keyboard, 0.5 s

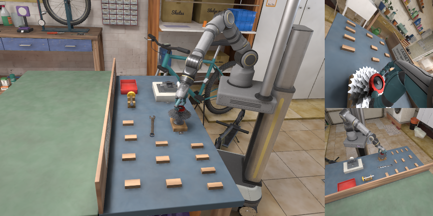R 108 483 871, 0 100 0, -58 0 -81, 26, tips 9 13 92, 14 65 92, 5 38 52. Base. Camera 1377, 3 48 87, 100 -6 0

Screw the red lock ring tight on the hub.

> r5 e27 z5 thumb 2 -3 -1 index -1 3 0 middle 0 -1 8
